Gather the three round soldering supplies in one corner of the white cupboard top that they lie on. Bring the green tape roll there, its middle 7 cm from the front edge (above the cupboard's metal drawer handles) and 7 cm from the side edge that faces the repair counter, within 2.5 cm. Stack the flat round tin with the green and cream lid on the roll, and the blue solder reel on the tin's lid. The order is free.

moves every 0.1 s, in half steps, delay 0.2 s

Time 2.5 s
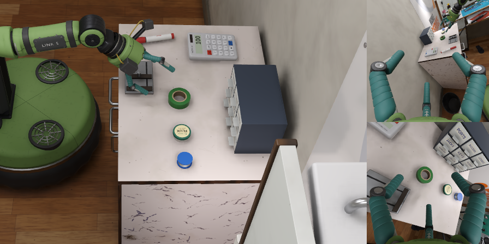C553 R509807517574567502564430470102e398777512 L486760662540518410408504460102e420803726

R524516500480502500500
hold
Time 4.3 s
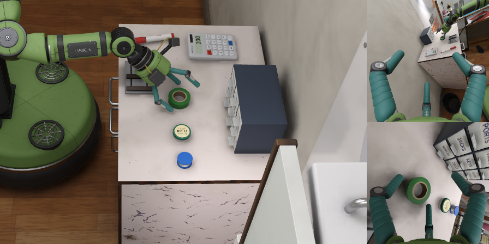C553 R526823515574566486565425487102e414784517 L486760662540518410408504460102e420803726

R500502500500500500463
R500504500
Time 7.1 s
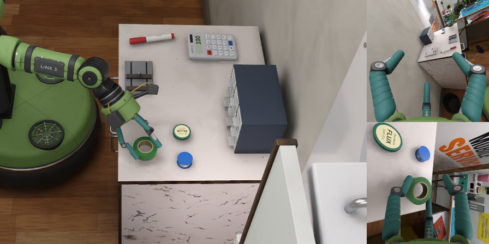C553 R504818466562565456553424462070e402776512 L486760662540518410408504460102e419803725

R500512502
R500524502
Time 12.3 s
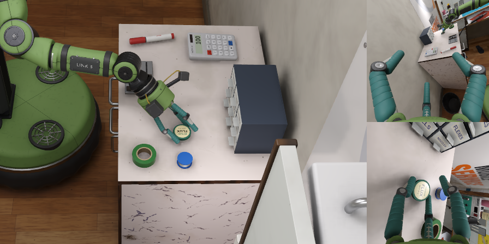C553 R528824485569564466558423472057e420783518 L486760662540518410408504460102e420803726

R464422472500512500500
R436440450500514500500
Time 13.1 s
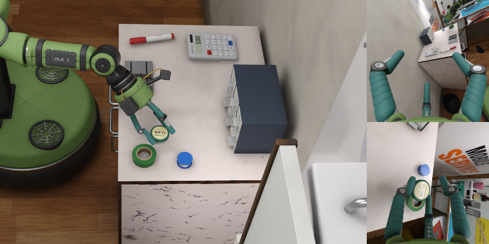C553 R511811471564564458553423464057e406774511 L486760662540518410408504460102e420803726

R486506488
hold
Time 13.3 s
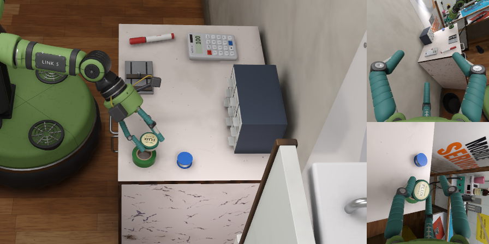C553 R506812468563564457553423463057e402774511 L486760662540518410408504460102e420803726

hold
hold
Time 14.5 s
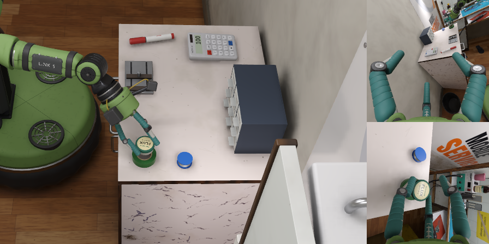C553 R504814466562564455552423462057e401775511 L486760662540518410408504460102e420803726

R500528500
R500520500
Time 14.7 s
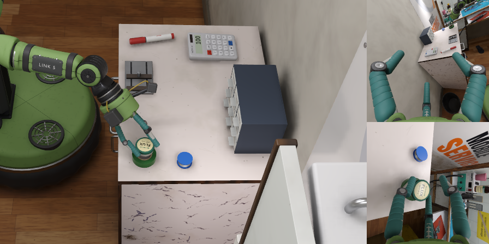C553 R504816466562564455552423462057e401776511 L486760662540518410408504460102e420803726

R500514500498500500525
hold
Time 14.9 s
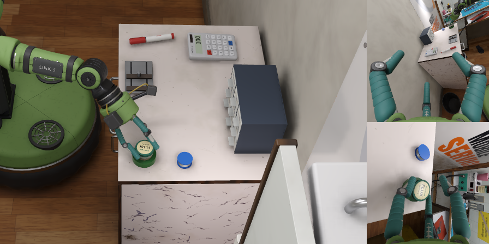C553 R504818466562564455552423462057e401777512 L486760662540518410408504460102e420803726

hold
hold
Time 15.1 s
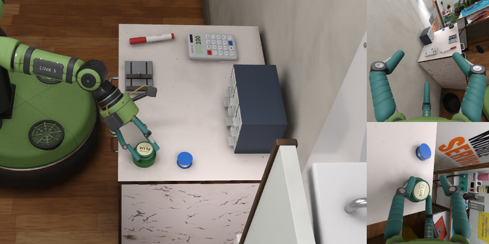C553 R504819466562564455552423462058e401778512 L486760662540518410408504460102e420803726

hold
hold
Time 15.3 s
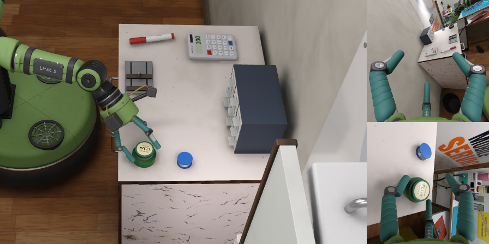C553 R503820466562564455552423463082e401778512 L486760662540518410408504460102e420803726

hold
hold
R498500498
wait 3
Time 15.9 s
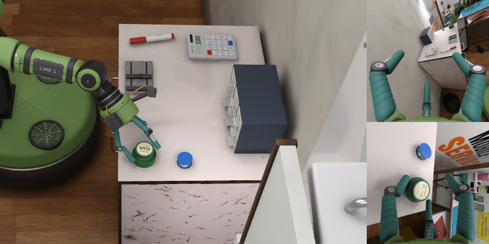C553 R503820466562564455552423463082e401778512 L486760662540518410408504460102e420803726

R498476504
R500456506
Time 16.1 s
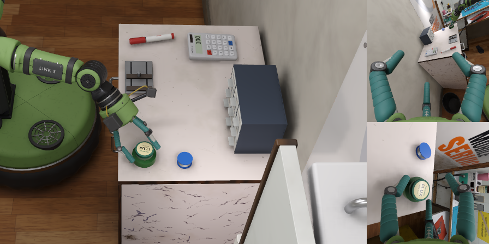C553 R503820466562564455552423463082e401778512 L486760662540518410408504460102e420803726

R526440508e518470486
R558450508e552464484
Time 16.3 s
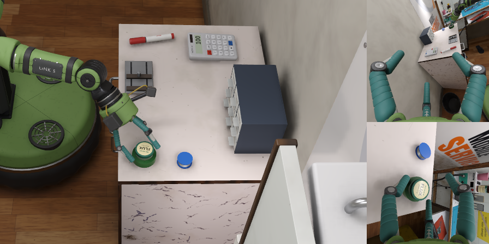C553 R503818466562564455552423463082e401778512 L486760662540518410408504460102e420803726

R586476506
R594510502500502500500
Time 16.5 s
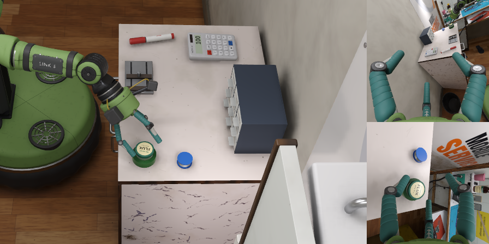C553 R505813467562564455552423463082e401776511 L486760662540518410408504460102e420803726

R584532500
R568536500
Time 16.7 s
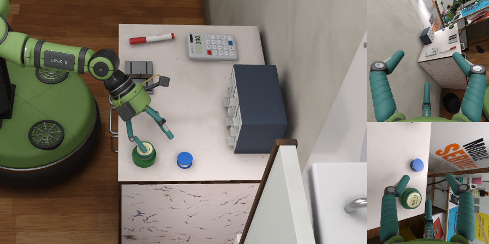C553 R513811467562564455552423463082e408773510 L486760662540518410408504460102e420803726

R542526502498500498500
R520514504
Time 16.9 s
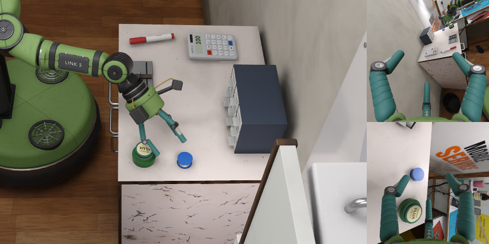C553 R520814467562564454551423462082e416774512 L486760662540518410408504460102e420803726

hold
hold
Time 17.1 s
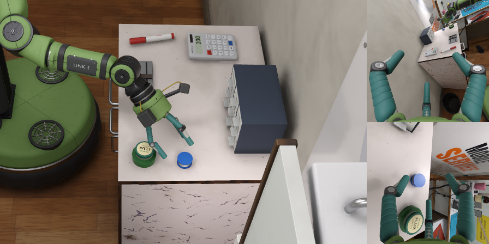C553 R524816467562563454551423462082e421777515 L486760662540518410408504460102e420803726

R500502500
hold
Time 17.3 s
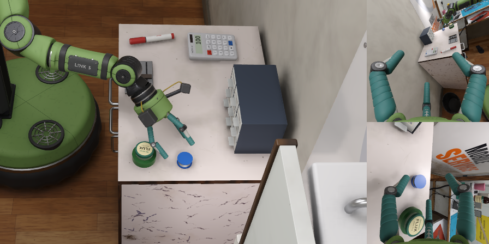C553 R524816467562563454551422463082e422778515 L486760662540518410408504460102e420803726

R508514492
R518526486
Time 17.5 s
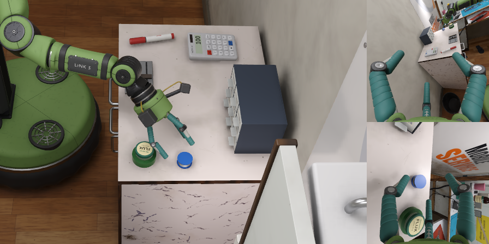C553 R524816467562563454551422463082e422778515 L486760662540518410408504460102e420803726

R526536482
R526536484500498500500
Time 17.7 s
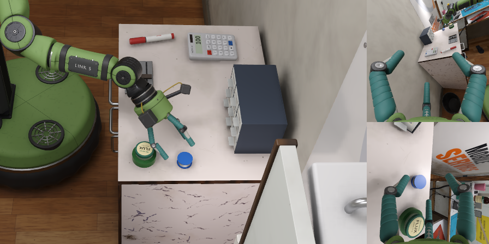C553 R524817467562563454551422463082e422778515 L486760662540518410408504460102e420803726

R520528486
R512518490
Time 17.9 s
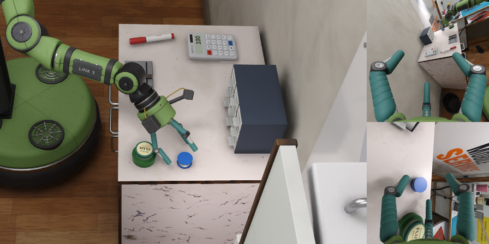C553 R527820465562563454551422463082e426779517 L486760662540518410408504460102e420803726

R506508494
hold
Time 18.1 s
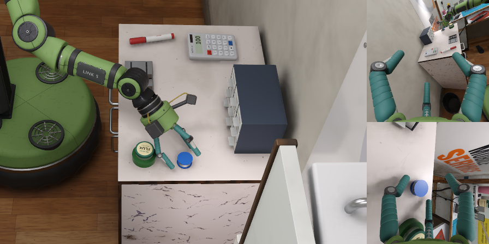C553 R529823464563563454551422463082e429780519 L486760662540518410408504460102e420803726

hold
R500502500
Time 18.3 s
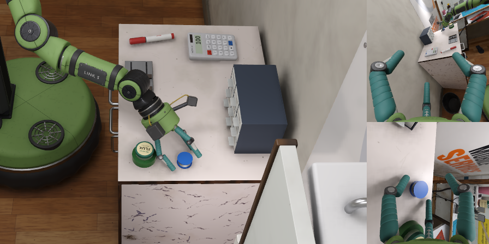C553 R529824464563563454551422463082e431780520 L486760662540518410408504460102e420803726

hold
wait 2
R500502500500500500460
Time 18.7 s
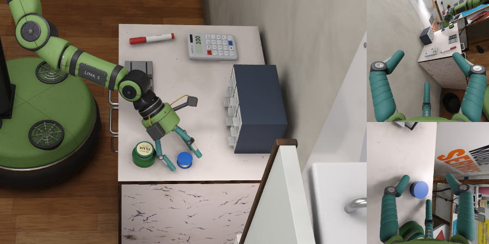C553 R529824464563563454551422463082e431780520 L486760662540518410408504460102e420803726

R500502500500500500460
R500502500500500500463
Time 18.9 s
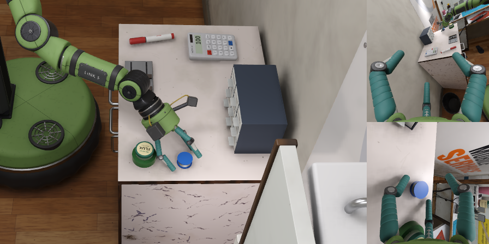C553 R529824464563563454551422463082e431780520 L486760662540518410408504460102e420803726

hold
hold
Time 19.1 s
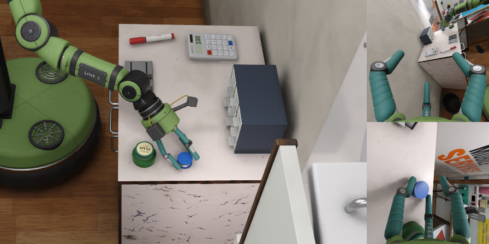C553 R529824464563563454551422463046e431780520 L486760662540518410408504460102e420803726

hold
hold
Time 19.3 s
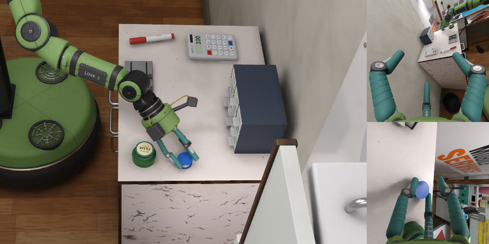C553 R529824464563563454551422463046e431780520 L486760662540518410408504460102e420803726

R500478500500500500504
R500454500
R496420500
R486406502e470460466
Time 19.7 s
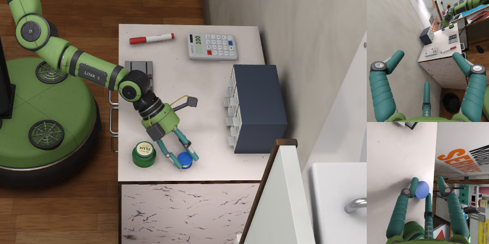C553 R529824464563563454551422463046e431780520 L486760662540518410408504460102e420803726

R462418502e442450454
R438444504
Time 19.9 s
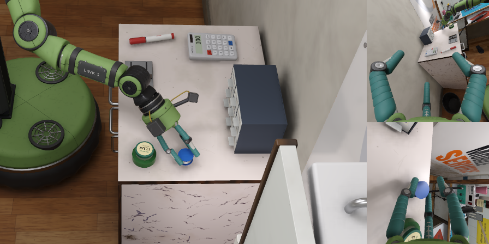C553 R529820463563563454551422463046e430778518 L486760662540518410408504460102e420803726

R422472510e406462460
R416490514e406494480
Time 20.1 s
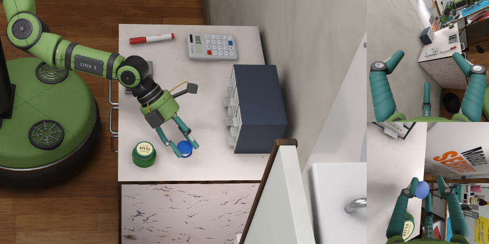C553 R527809464563563454551422463046e426774515 L486760662540518410408504460102e420803726

R414502514e410532502
R416510508e420550514
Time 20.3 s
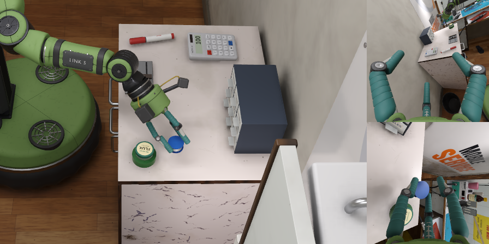C553 R521806464563563454551422463046e418770511 L486760662540518410408504460102e420803726

R426516504
R448514500
